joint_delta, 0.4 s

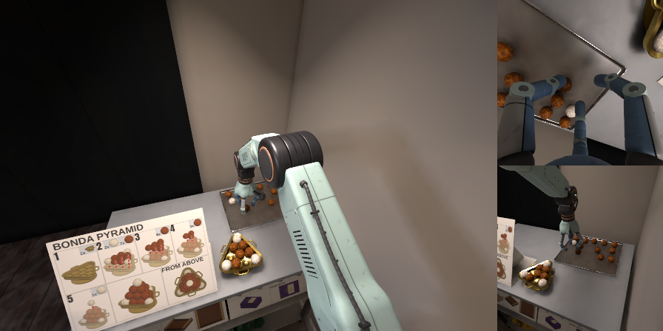R joints 8 43 79 1 51 -91, 574 -85 88, -1 0 -100, 13 99 0, 48, tips 0 -32 146, 28 16 147, -27 16 146. Torso joints 291. Base. Camera 49 170 739, 72 -37 -59, -46 -89 0

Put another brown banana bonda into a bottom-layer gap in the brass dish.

R514582378498535449500t500500500i500500500m499500500 B500500500
